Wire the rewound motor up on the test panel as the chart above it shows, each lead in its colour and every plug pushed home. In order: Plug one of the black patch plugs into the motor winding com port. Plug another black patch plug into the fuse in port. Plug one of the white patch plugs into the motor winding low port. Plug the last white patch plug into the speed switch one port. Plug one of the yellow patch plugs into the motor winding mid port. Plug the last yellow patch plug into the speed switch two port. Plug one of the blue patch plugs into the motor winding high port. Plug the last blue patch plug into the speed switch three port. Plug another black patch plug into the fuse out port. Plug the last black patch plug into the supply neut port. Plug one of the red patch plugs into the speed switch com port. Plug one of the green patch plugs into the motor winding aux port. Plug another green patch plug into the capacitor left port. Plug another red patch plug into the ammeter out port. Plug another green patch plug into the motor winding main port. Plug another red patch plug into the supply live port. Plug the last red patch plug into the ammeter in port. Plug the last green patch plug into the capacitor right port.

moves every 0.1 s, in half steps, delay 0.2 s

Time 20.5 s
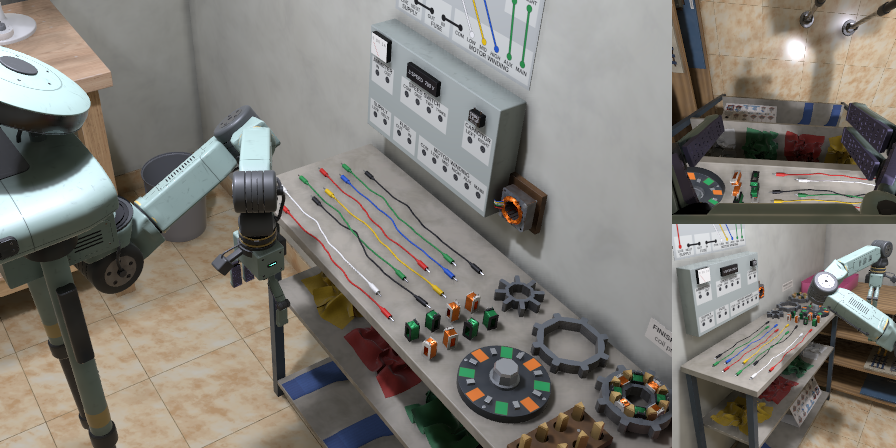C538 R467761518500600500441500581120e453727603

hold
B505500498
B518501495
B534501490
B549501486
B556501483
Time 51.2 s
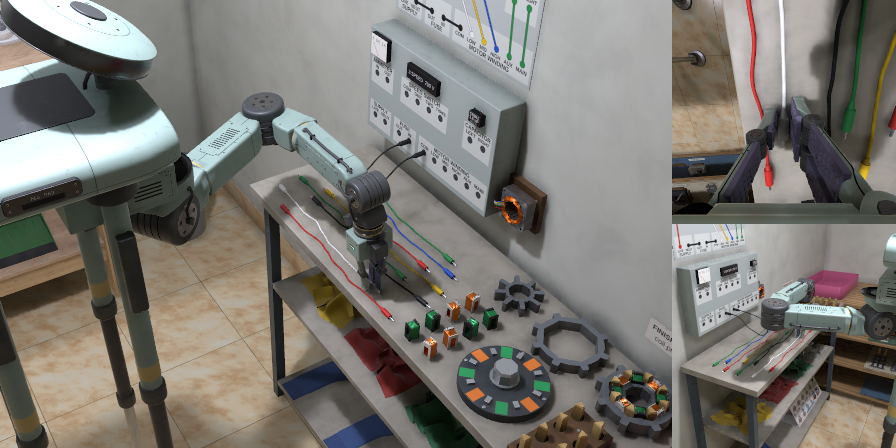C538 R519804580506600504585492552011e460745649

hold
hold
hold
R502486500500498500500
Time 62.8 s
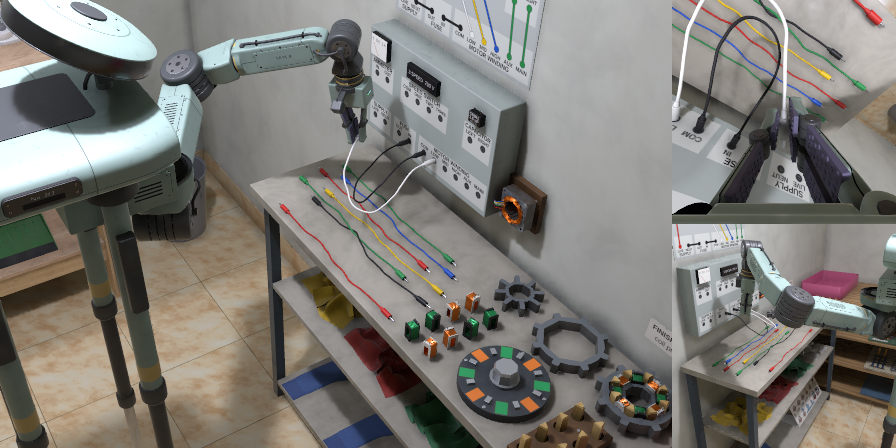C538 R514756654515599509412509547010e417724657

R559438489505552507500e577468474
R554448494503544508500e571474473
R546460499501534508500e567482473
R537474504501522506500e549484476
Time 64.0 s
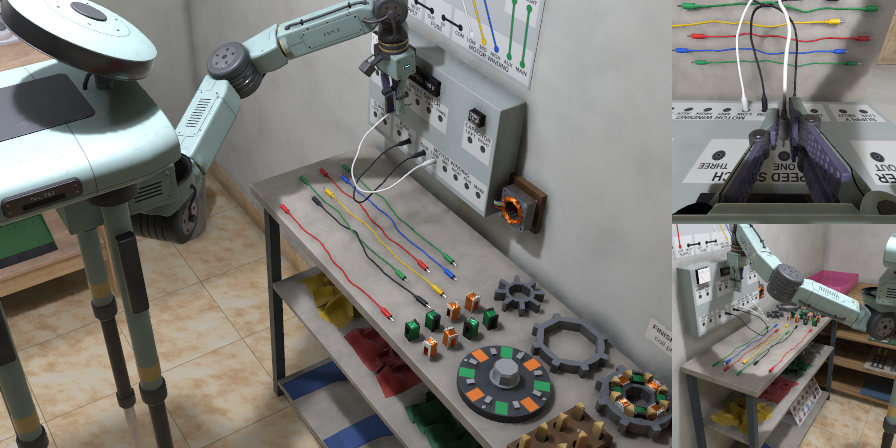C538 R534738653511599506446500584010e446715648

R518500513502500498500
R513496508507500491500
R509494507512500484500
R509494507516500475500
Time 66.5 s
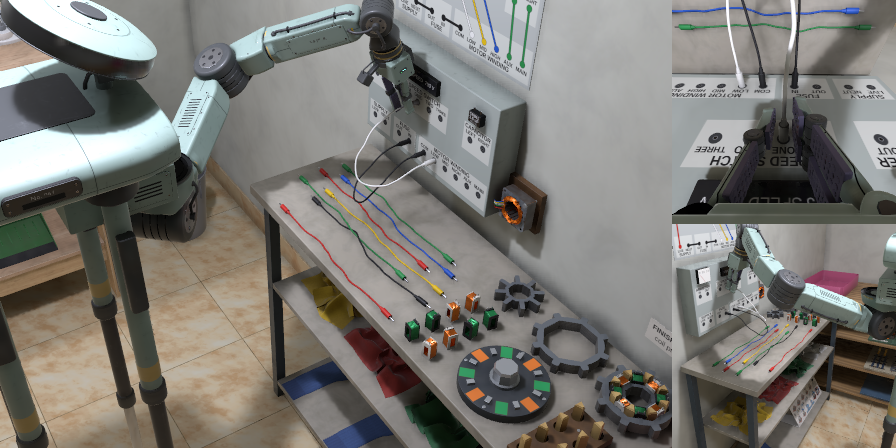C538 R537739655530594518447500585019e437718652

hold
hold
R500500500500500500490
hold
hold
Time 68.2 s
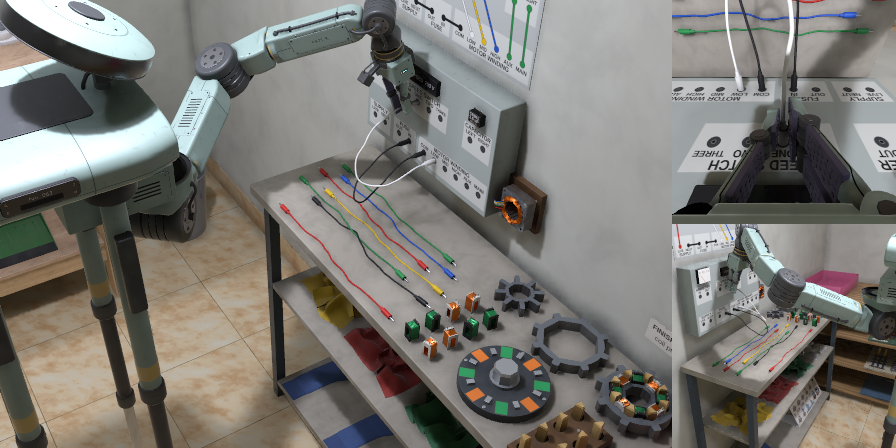C538 R538739656527595517447500585009e439717651

R505502503
R502502502501500496509
R502502502
R502502502
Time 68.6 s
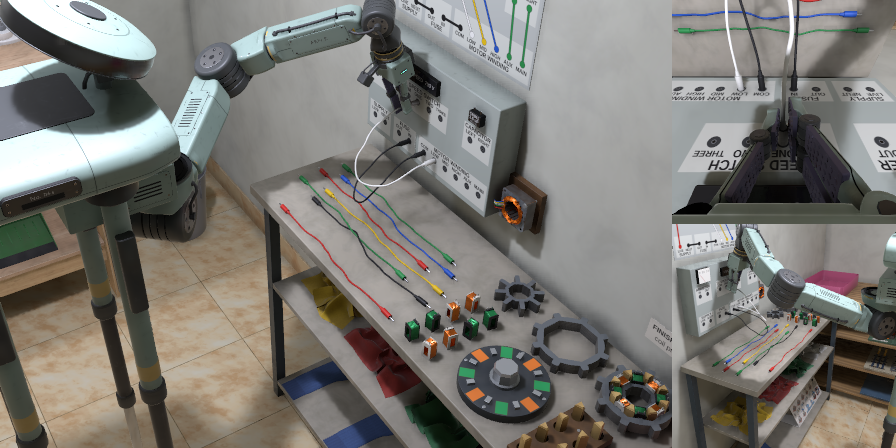C538 R538739656528594518447500585010e438717651

hold
hold
hold
hold
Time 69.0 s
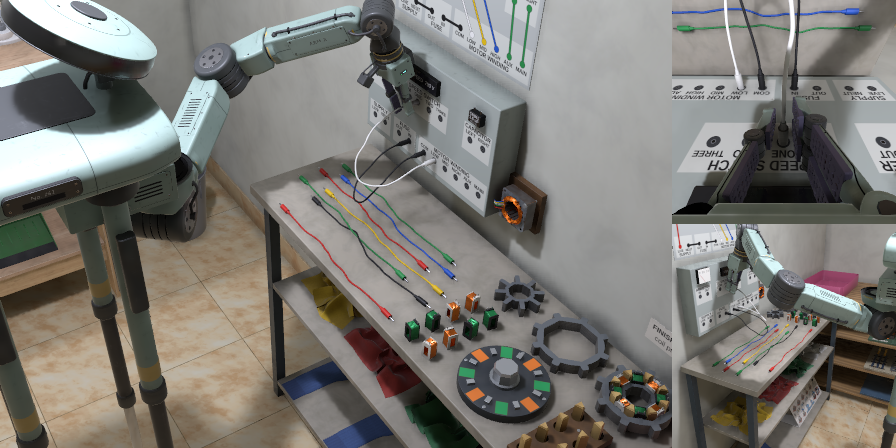C538 R538740656529594518447500585018e437718652

hold
R500498498500500500505
R495486497
R489470496500498500500
R476454502497490496500
R465452511493480493517
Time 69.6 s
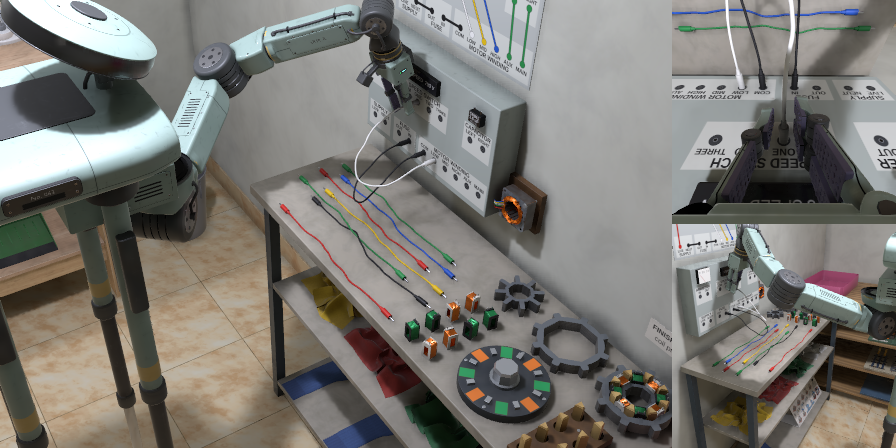C538 R537737655529594518446500584023e437716651

R452464528486466490500e454488503
R445486539480454489500e443498509
R444516545478448489500e438514516
R448540543478448491500e440526519
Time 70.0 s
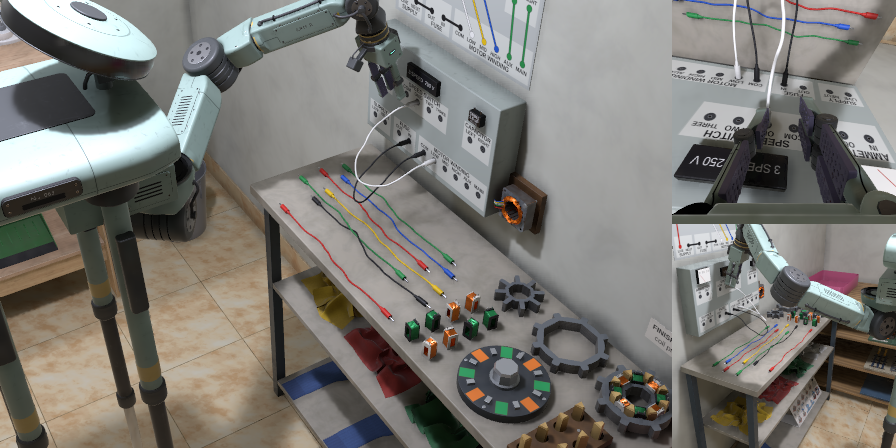C538 R528730660531593517430511570040e429714652

R448566530481446493500e440536519
R452582516481448495500e442540517
R452596503482450499500e444546517
R455598495482450499500e450544514
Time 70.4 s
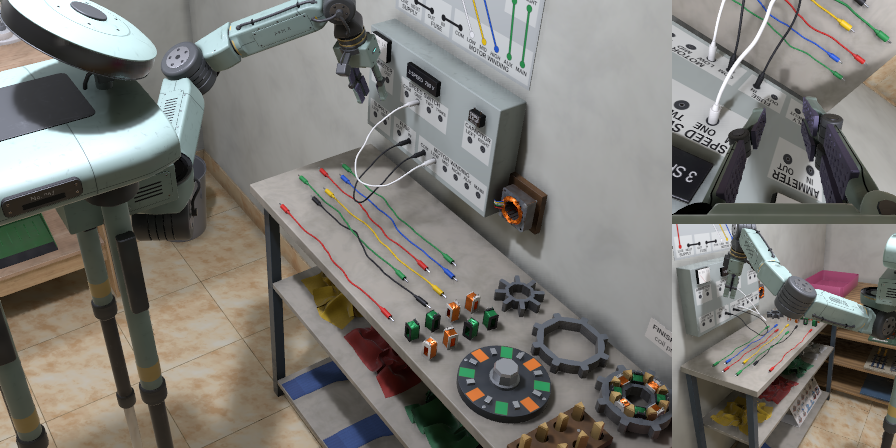C538 R519739666531594516412522541040e419718655

R454604489482450501500e449542510
R454602489482450501500e455542507
R456604489482450501500e456540505
R458606488484448500500e458538503
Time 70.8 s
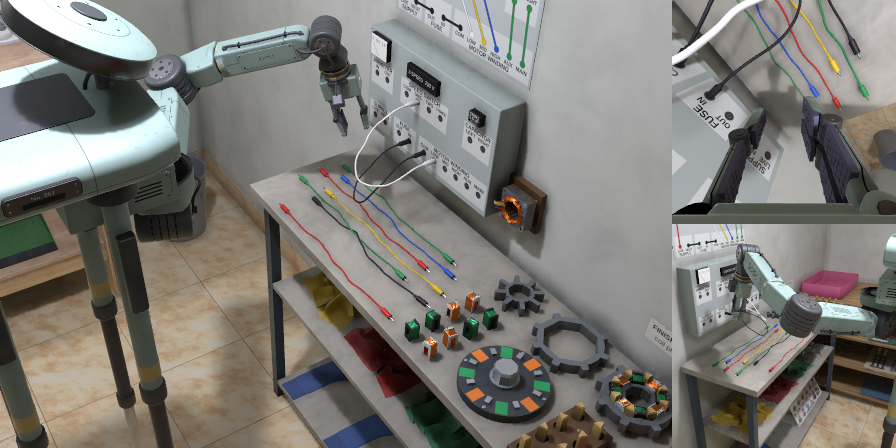C538 R509760665527595514404526506040e408728658

R460602488486450502500
R461598486486452502500
R468582489490460502500
R476570490492466501500
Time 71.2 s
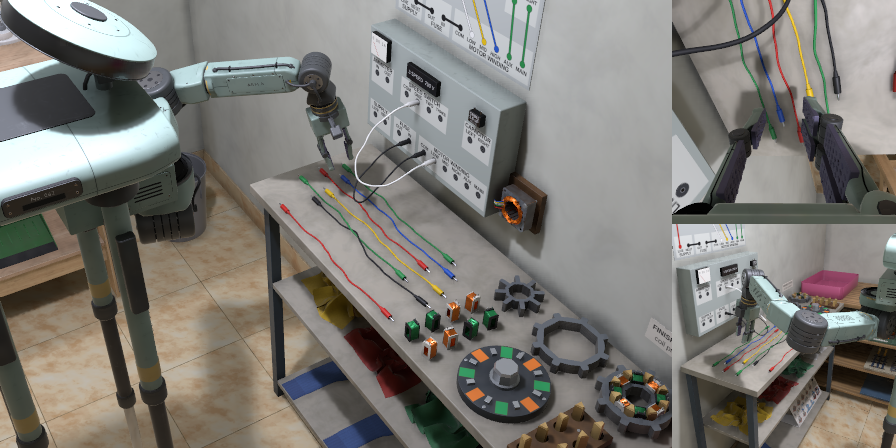C538 R501781663521597512408524469040e399736658

R485548492494478501500e490516500
R491532495496486503500e498506500
R496516499e498500500
hold
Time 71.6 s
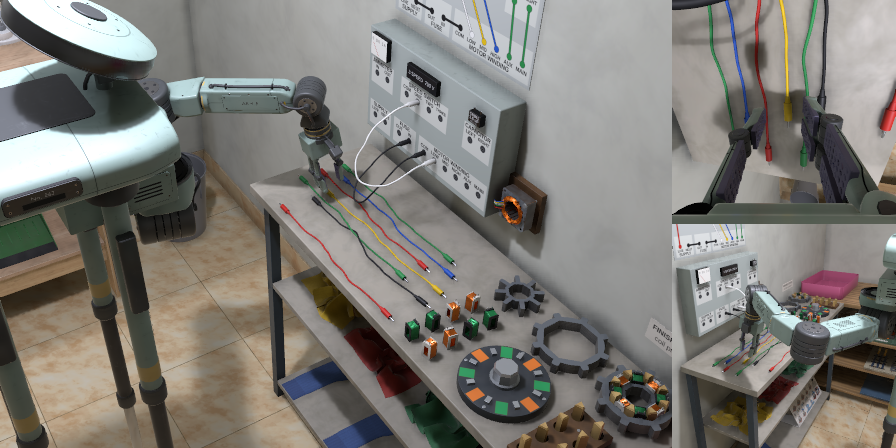C538 R496794661518598511417521449040e395742658

hold
hold
R504514499500498500479
R506528499500496500500
R506536499500496500500
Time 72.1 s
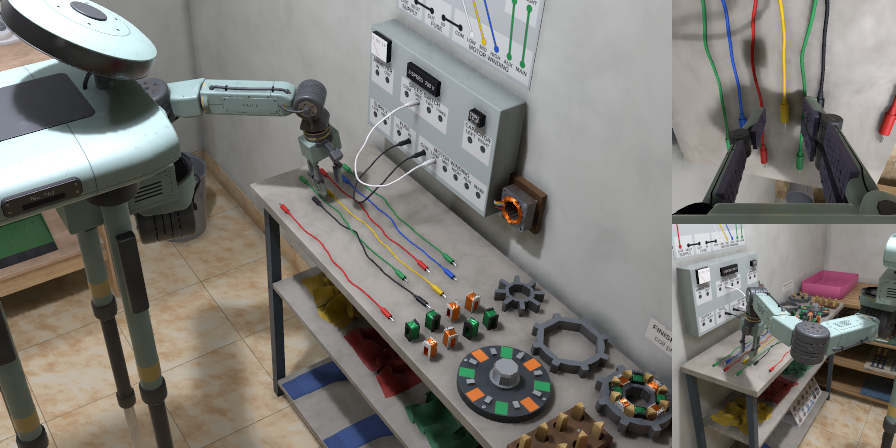C538 R496796661517598512418521447040e395743658

R506530501
R505524503
R503520504
hold
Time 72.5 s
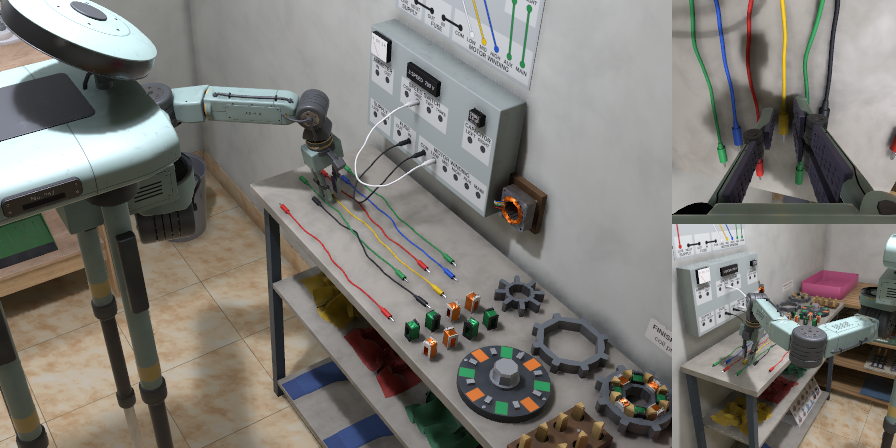C538 R497802660517598512419521445019e396746659

R500504500
R500504500500500500481
hold
hold
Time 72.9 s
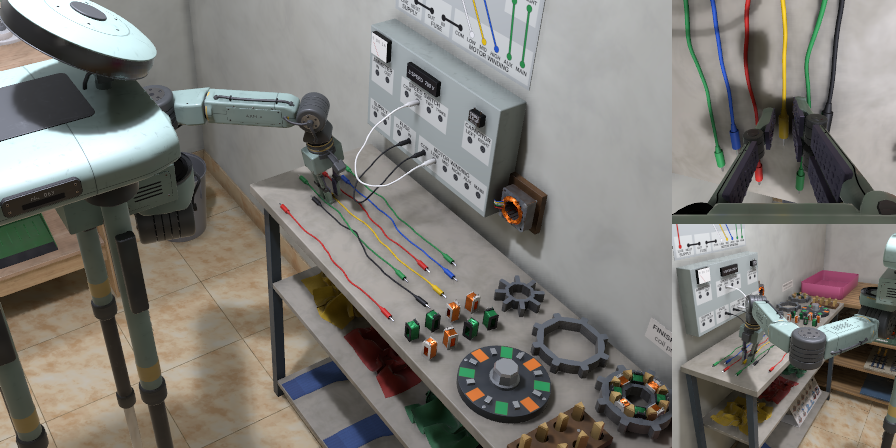C538 R497803661517598512419521445019e397747659

hold
hold
hold
hold
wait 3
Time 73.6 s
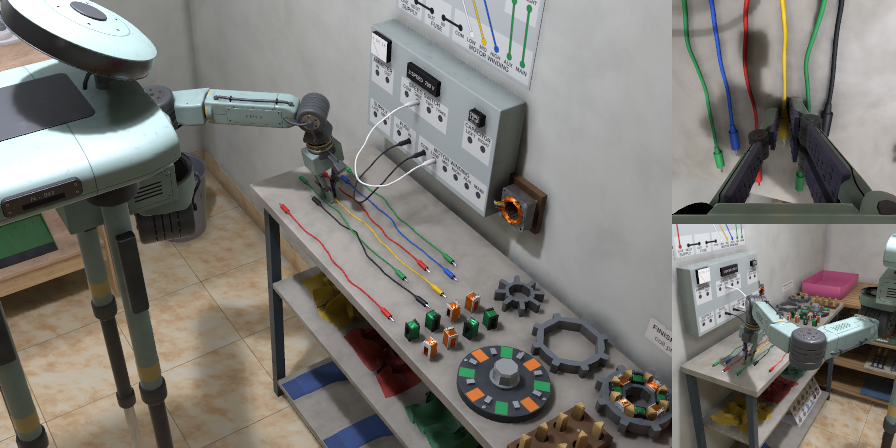C538 R497804661517598512419521445011e397747659

hold
hold
R494488499500502500500
R483474497502506500500
R463468494506518499500e460482488
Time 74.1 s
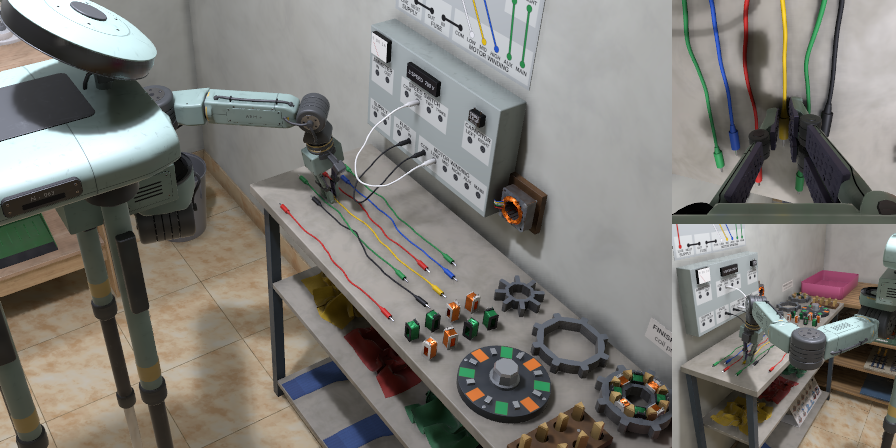C538 R497804661517598512419521445010e397747659

R447470484508530499500e438482481
R445470460512542500500e438486479
R455468432514550502500e453482481
R483470403515550506500e493474495
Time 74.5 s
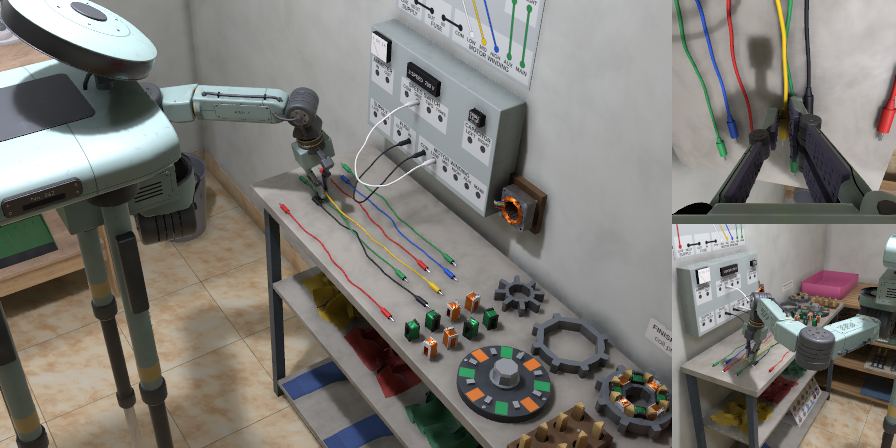C538 R491798659519597513413523456010e389744657

R511472389513546508500e536462509
R534474381513546508500e577454516
R549476383512546510500
R562474391512544512500
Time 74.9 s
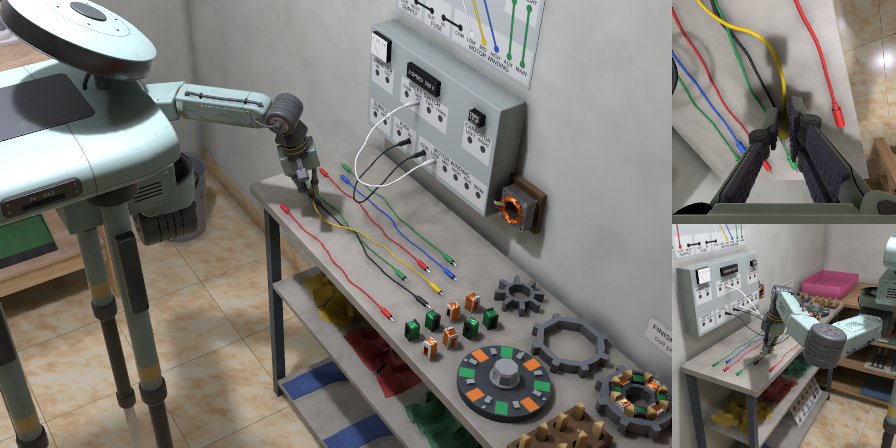C538 R486792642522596517403524490010e386739655

R575474399510544513500
R587470409510546513500e653454492
R595468422508546515500e649460481
R604462451506546513500e629472474
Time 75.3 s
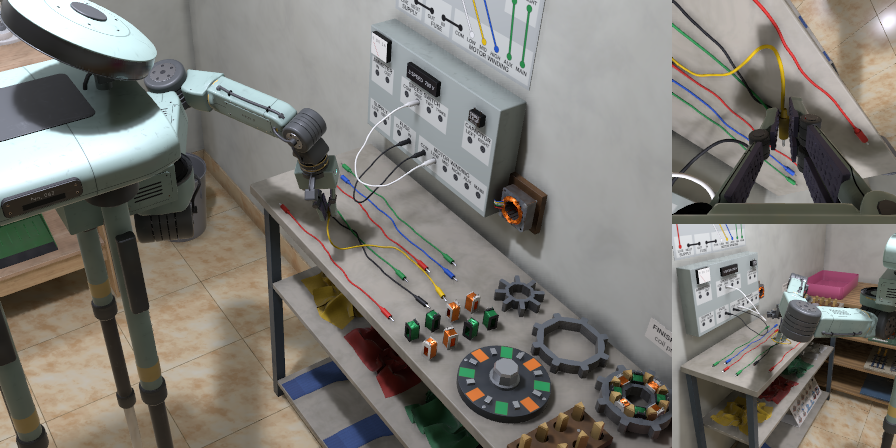C538 R500786617519596519405514527010e419728658

R610456479502548514500e609484471
R609454513500548512500
R604454540498546510500
R597454562495544509500
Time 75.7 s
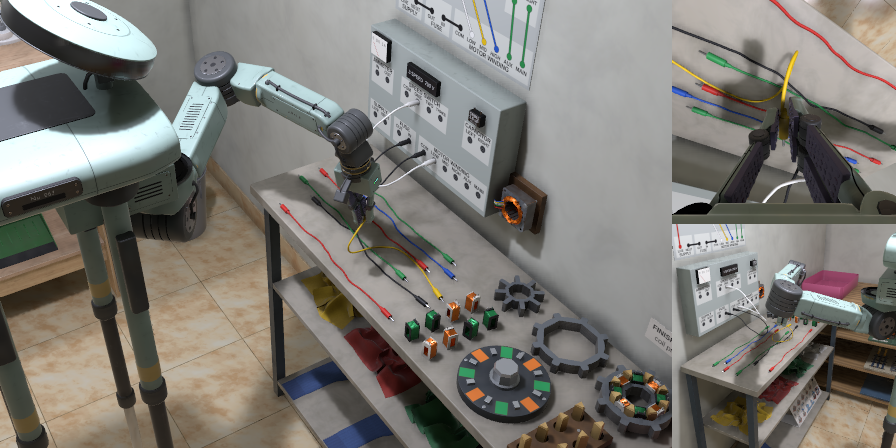C538 R522778609514598516418502557010e443723652

R588458571495540507500e548506482
R575466567497532505500e542500481
R560476557496524503500
R543486542498516500500
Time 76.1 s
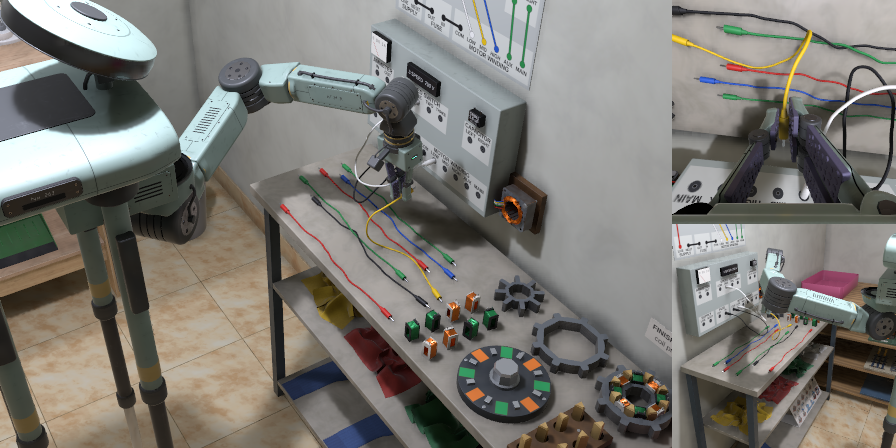C538 R539770618511599509436500577010e451725650

R529494530500508500500
R515498516
hold
hold
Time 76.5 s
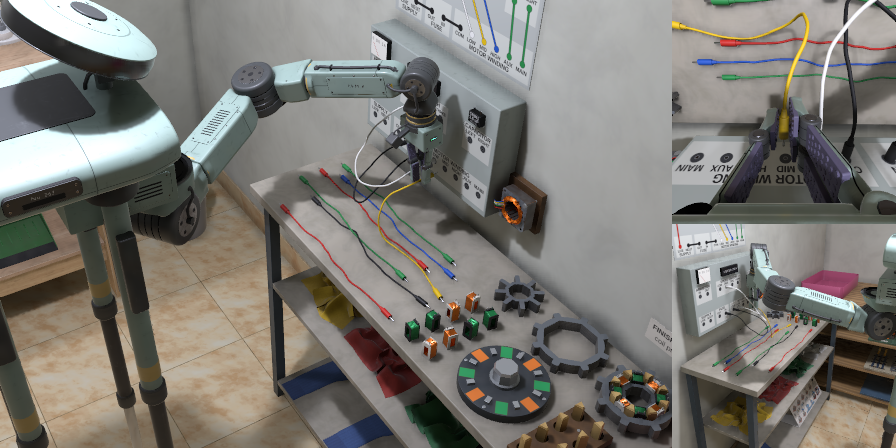C538 R549766627510599506447500585010e457726647

hold
hold
hold
R509500507500498500500
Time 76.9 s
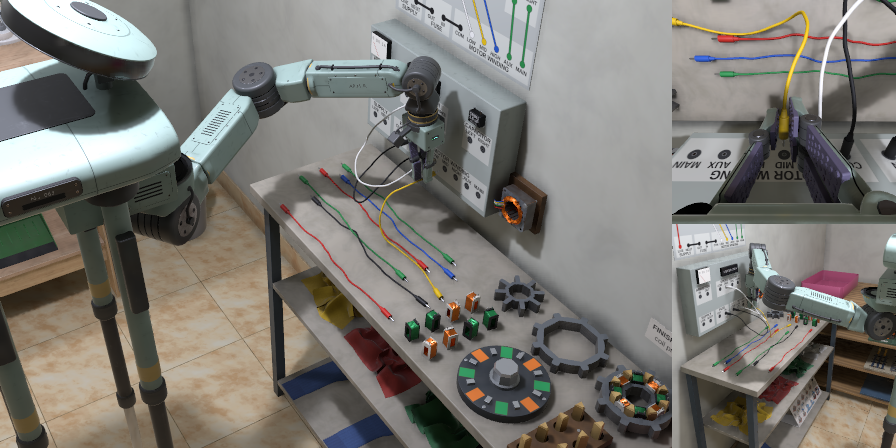C538 R549766628511599506447500585010e458726647

R518502511
R520502513500498500500
R518500511
R513496508503500493500
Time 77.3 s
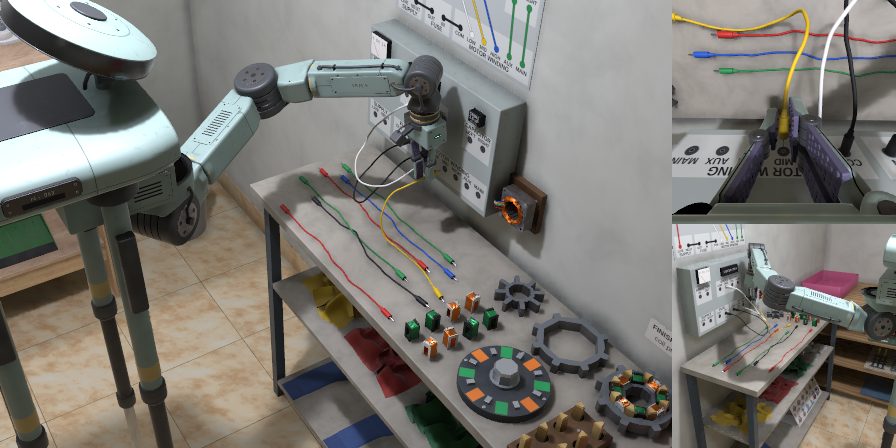C538 R551766629510599506446500584010e460726645

R511494506508500489500
R511494506511500482500e477490510
R513494508513500480500
R518496511510500484500
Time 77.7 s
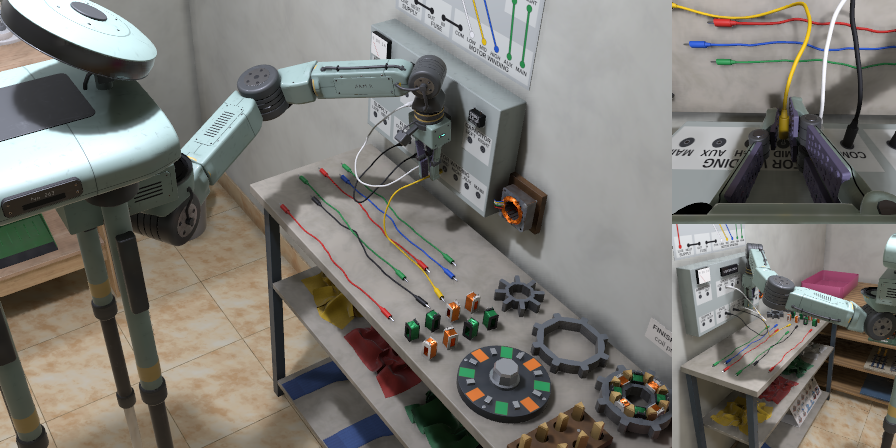C538 R553766631513599508446500584011e460727645

R523498515506500489500
R521500515
R516502512
R505502503
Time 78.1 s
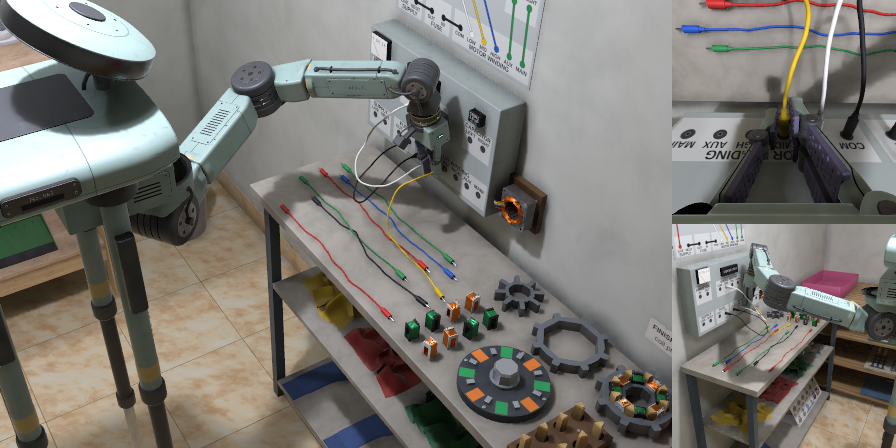C538 R555765632521597514446500584011e457726646

R498502498
R496500499
R496500499
hold
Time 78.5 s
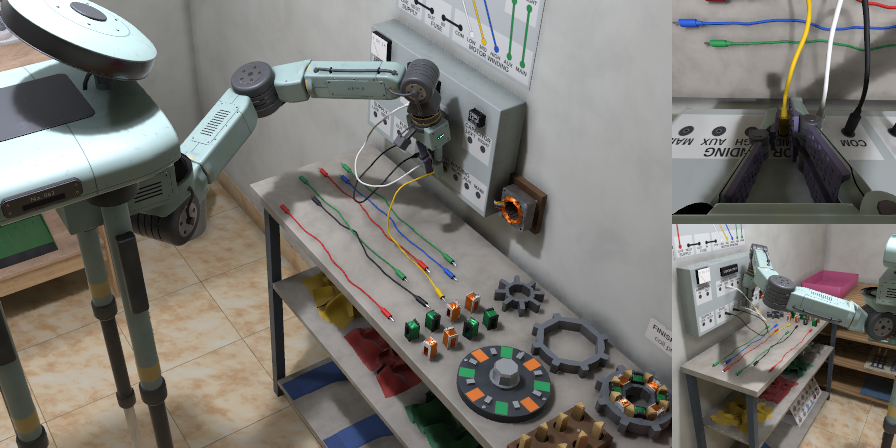C538 R556766632523596515446500584011e456726647

hold
R496500499498500500510
R496500499498500500507
hold
hold
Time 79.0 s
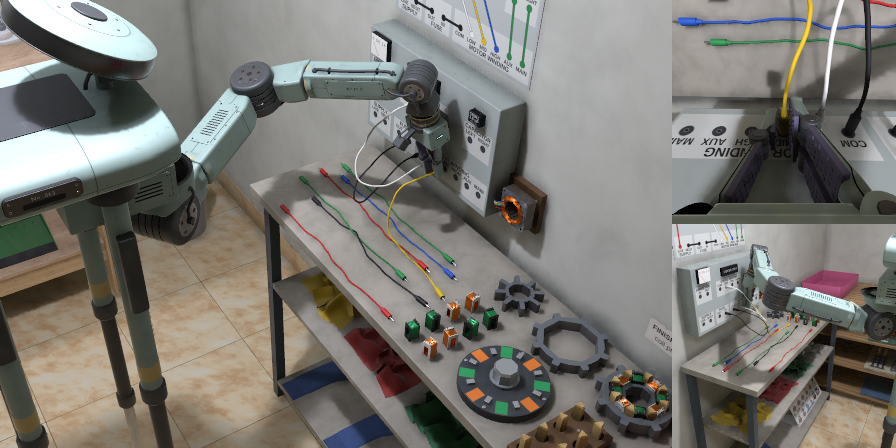C538 R555766632524596514446501584012e456726647

R498492498500500502505
R495476495
R494464485502508502500
R497462470507522503500e506472487
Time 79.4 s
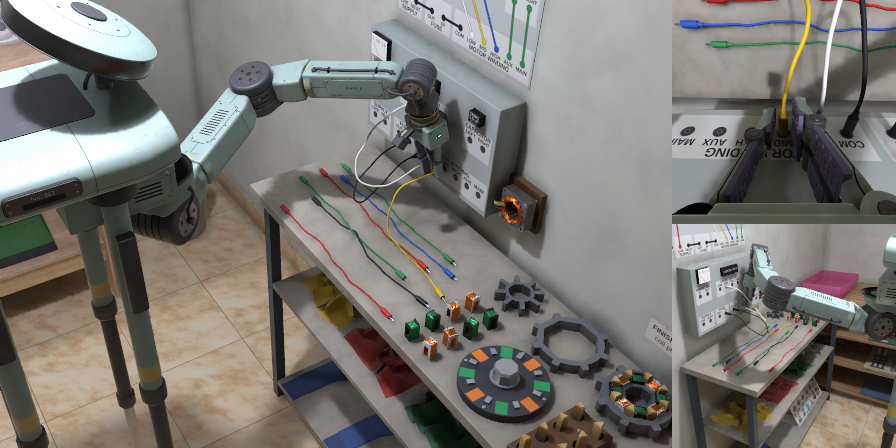C538 R555765632523596514446500584019e456726647

R503470453509536507517
R507482440512548512500
R508502436512554514500
R508518436510556515500
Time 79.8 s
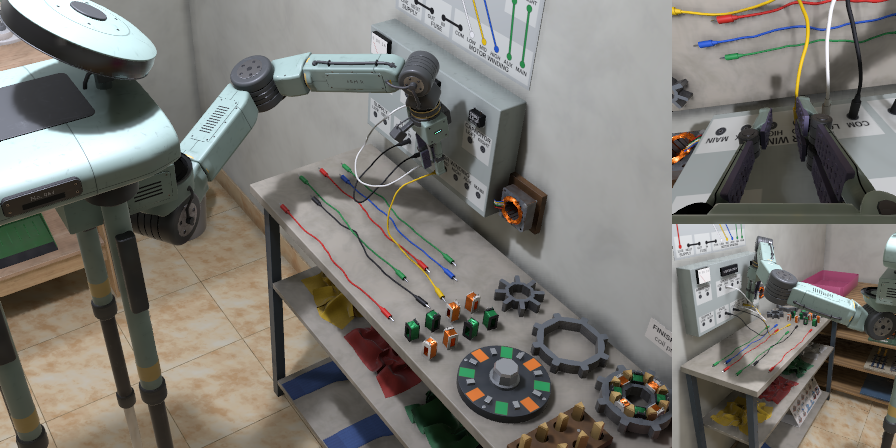C538 R555758625522596515462495592029e457721645

R506534436506556513500e528512485
R503544439504556514500e526516488
R499550441504556514500e525522490
R498556438504558514500e525528492
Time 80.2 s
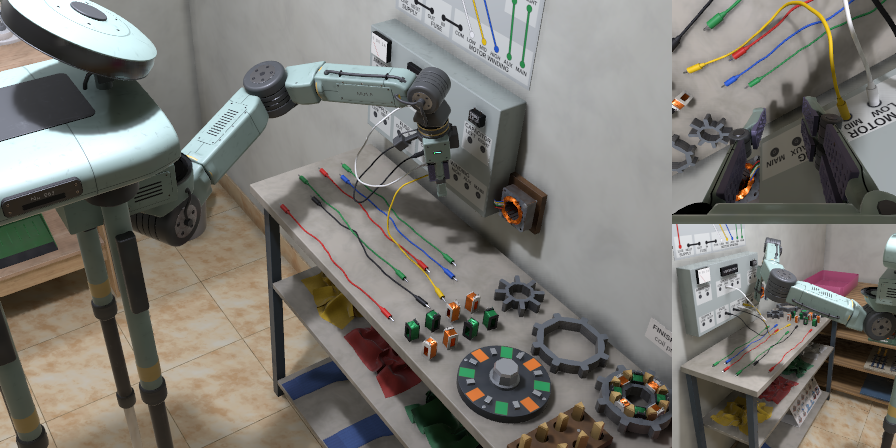C538 R556762612518597513501486599040e464722641

R496560438504558512500
R497560440502558512500
R495558442502556512500
R495558442502556510500e528530485
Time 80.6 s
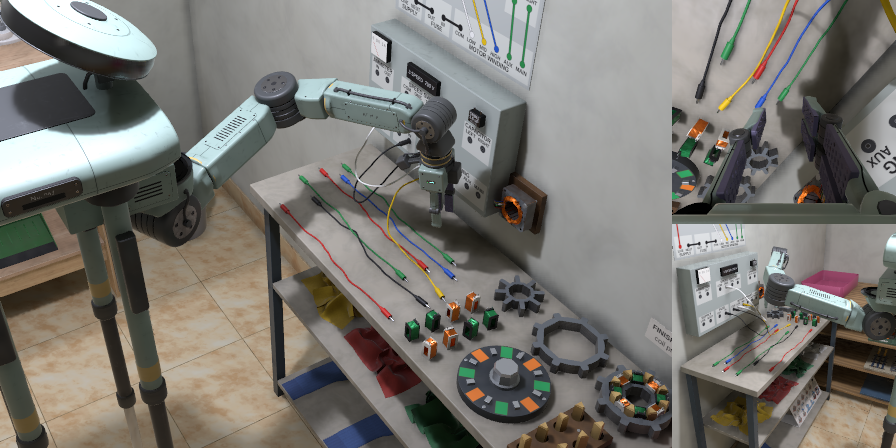C538 R556774599514599510542485590040e470727639

R495558442502556510500e524528486
R497554444499554508500e526528484
R498550448499550508500
R497544456499542506500
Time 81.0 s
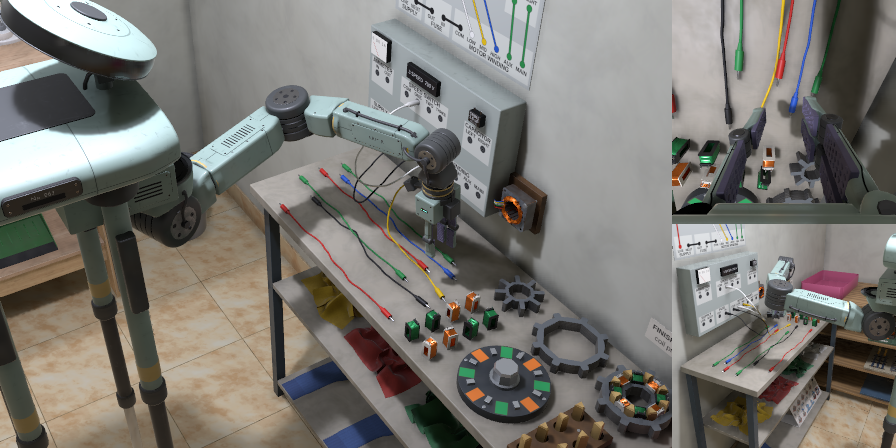C538 R555785587510599506575489566040e475734636

R497534470499530504500
R499526480498520502500
R500518488500512500500
R499508496500504500500
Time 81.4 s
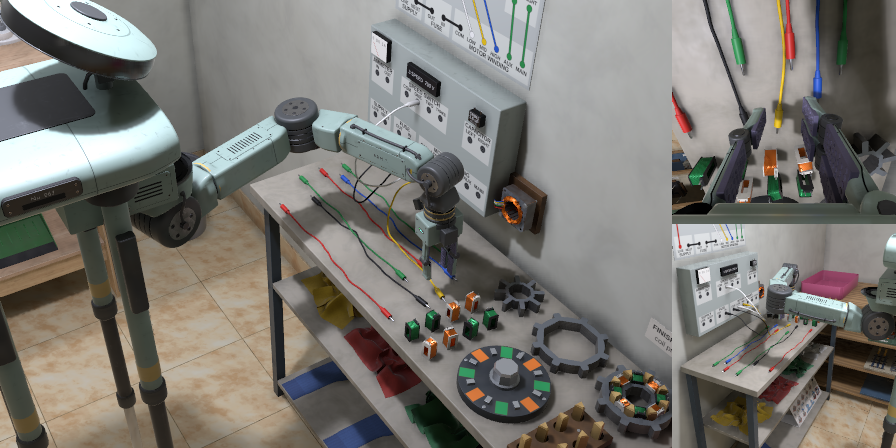C538 R554794579507600503590493543040e479740633

hold
R500498500
hold
hold
R501514496500504500479
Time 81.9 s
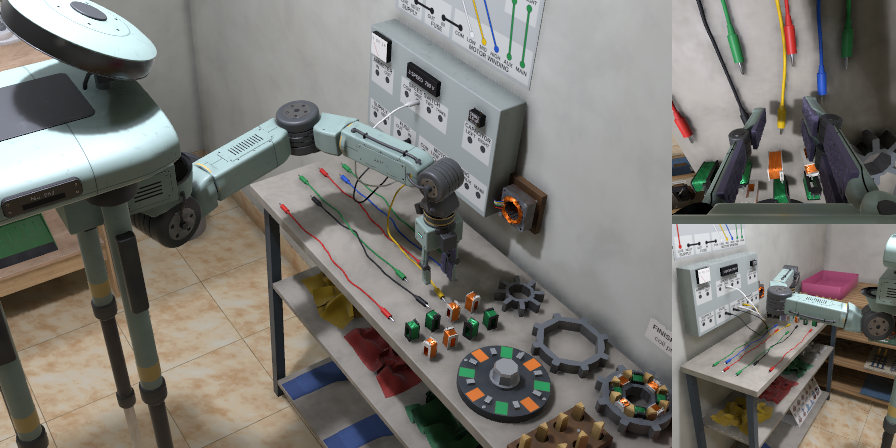C538 R554795578506600503591493540040e480741633

R501530492500508500500
R501538494500508500500e502514500
R502532498
R502526502
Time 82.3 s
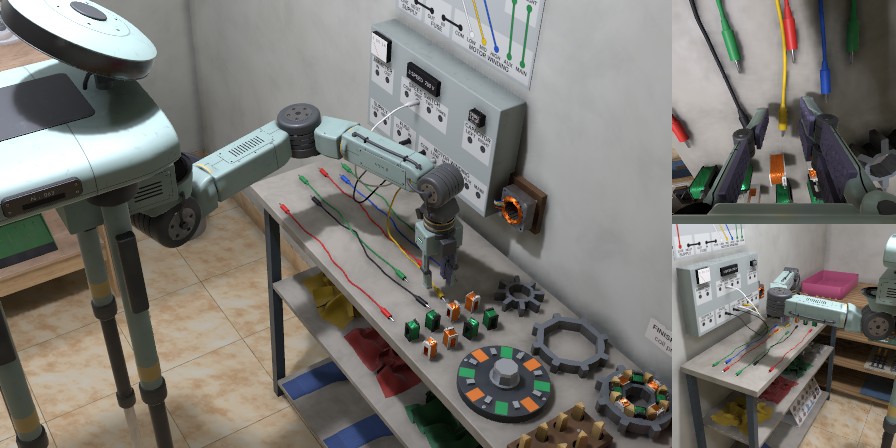C538 R555799577506600503593493537030e481743633

R502520500
hold
hold
R500504500500500500481
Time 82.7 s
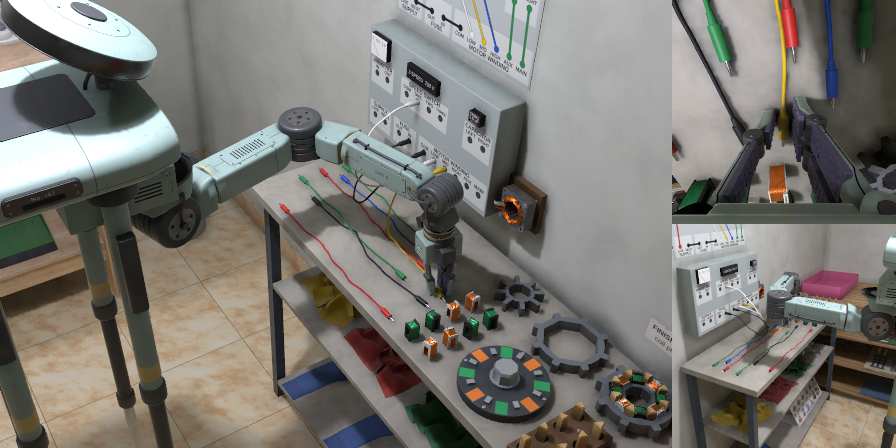C538 R555804577507600503593493536019e481745633

hold
hold
hold
hold
hold
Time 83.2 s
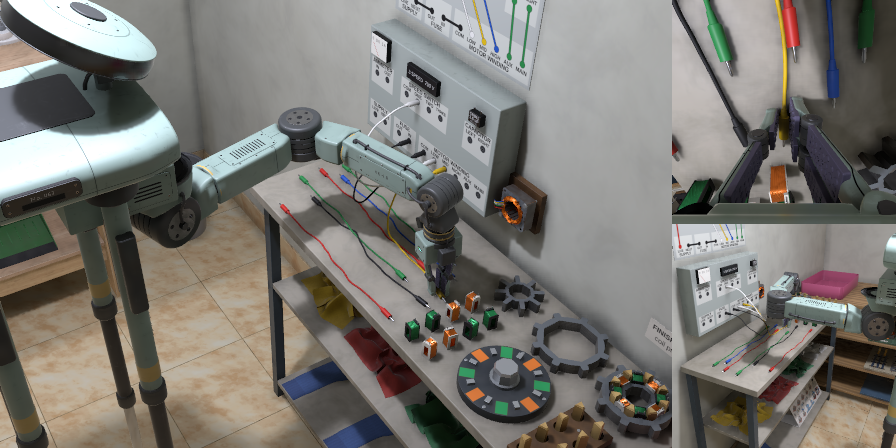C538 R555804577506600503593493536011e481745633

hold
hold
R498486502500498500500
R497470507500494500500
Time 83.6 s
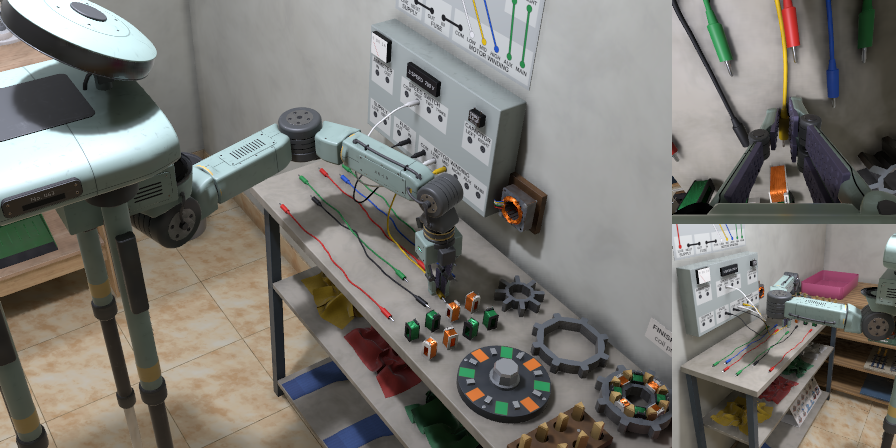C538 R555804577507600503593493536010e481745633

R493454521500484498500
R489448536499472496500e475466520
R484440555499458496500
R484436563499450494500
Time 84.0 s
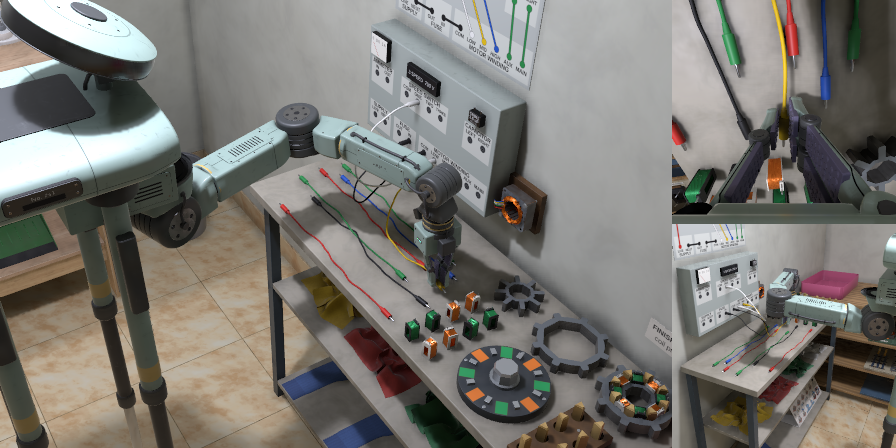C538 R554798580507600503590492543010e480743634

R482434566499448494500
R482434568499448494500
R482436566497448494500e457462523
R482434568497446492500
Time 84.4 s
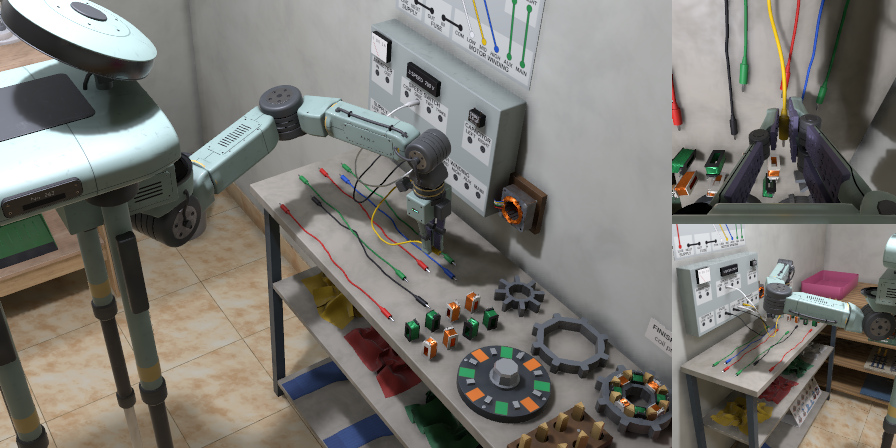C538 R550783594511599506566489574010e469734641

R482436568497448492500
R480436568497448492500
R481436570497448492500e456466515
R481436570495448493500e457462511
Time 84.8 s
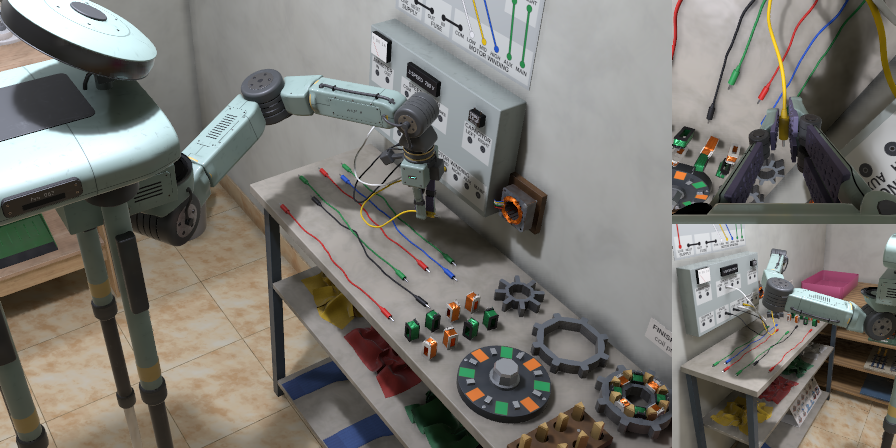C538 R546771606513599507538488592010e462729645

R481436570495448495500
R481438570493448495500
R481438570493448495500
R481436572493448497500
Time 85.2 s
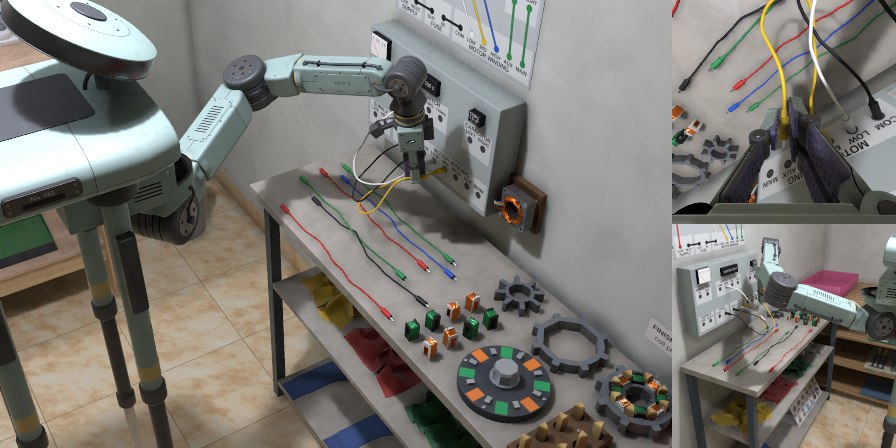C538 R542758620515598509502491600010e453722648

R483436570492450499500e479466493
R484440565490452502500
R491452556492460503500
R497462547494468503500
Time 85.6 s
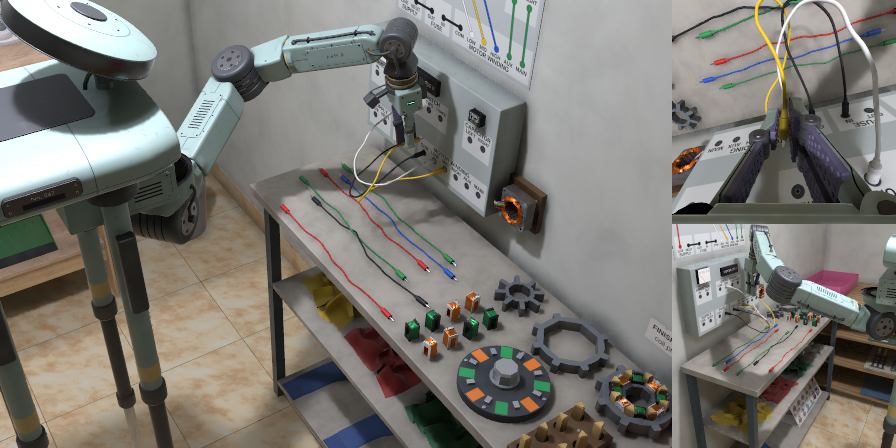C538 R538744636513599508462498592010e447715647

R507476533496480503500
R514488522498488502500
R510496513
hold
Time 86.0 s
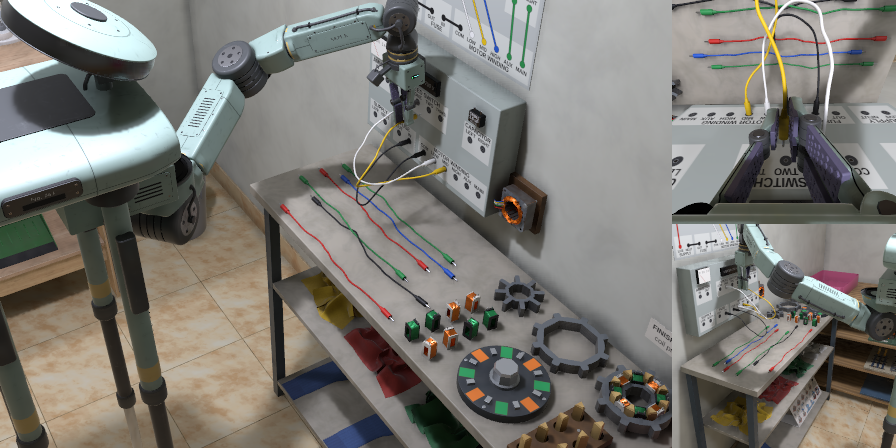C538 R538738643510599506448500585010e448713645

hold
hold
hold
hold
